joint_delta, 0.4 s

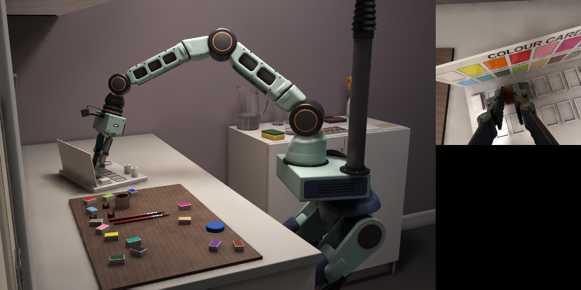R joints 24 46 25 73 -6 47 -36, 708 -52 49, 31 18 -94, 52 -86 1, 18. Torso joints 227. Base. Camera 534 1446 482, -14 -96 -24, -99 15 -1

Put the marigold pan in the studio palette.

R495519495494496492500491 B500500500
